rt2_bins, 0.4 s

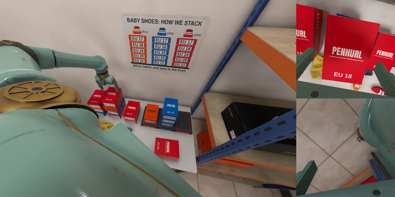R 26 -310 561, 0 0 -100, 1 100 0, 110. L 287 594 996, 0 0 -100, 50 -86 0, 110. Base. Head 41 50. Camera 86 50 1506, 48 42 -77, 65 -76 0

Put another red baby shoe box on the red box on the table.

0 128 128 128 128 128 128 0 125 122 88 129 127 137 1 128 128 128 128 128
